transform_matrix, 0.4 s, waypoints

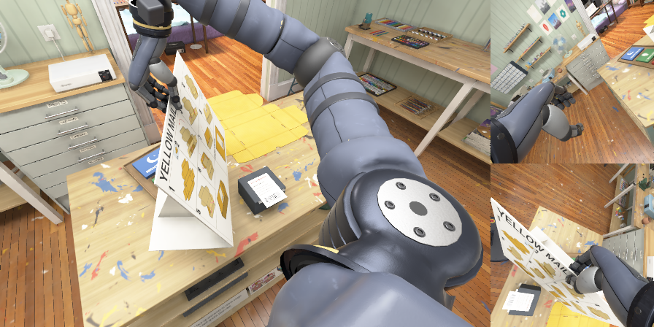R 489 -268 403, -22 -34 -91, 50 76 -41, 0, tips 16 42 123, 20 54 125, 4 52 124, -13 50 122, -27 51 108. L 416 280 415, 20 -5 -98, -95 25 -21, 45, tips 15 -17 124, 21 -77 125, 4 -77 126, -12 -77 122, -27 -80 109. Base. Head -48 47. Camera 104 -60 671, 46 -51 -73, -74 -67 0
right matrix: -0.839 0.497 -0.224 0.489 0.545 0.765 -0.345 -0.268 0.000 -0.411 -0.912 0.403; gripper: 0.000; thumb: 0.016 0.042 0.123; index: 0.020 0.054 0.125; middle: 0.004 0.052 0.124; ring: -0.013 0.050 0.122; little: -0.027 0.051 0.108
left matrix: -0.258 -0.945 0.200 0.416 -0.966 0.252 -0.053 0.280 0.000 -0.206 -0.978 0.415; gripper: 0.045; thumb: 0.015 -0.017 0.124; index: 0.021 -0.077 0.125; middle: 0.004 -0.077 0.126; ring: -0.012 -0.077 0.122; little: -0.027 -0.080 0.109
base: 0.000 0.000 0.000
head: -0.838 0.820

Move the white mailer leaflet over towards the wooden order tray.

right matrix: -0.976 0.196 -0.092 0.540 0.217 0.891 -0.399 -0.132 0.003 -0.409 -0.912 0.394; thumb: 0.018 0.079 0.100; index: 0.020 0.030 0.112; middle: 0.005 0.043 0.119; ring: -0.012 0.046 0.120
left matrix: -0.258 -0.945 0.200 0.415 -0.966 0.252 -0.053 0.280 0.000 -0.207 -0.978 0.415; index: 0.021 -0.077 0.126; middle: 0.004 -0.077 0.125
head: -0.837 0.819
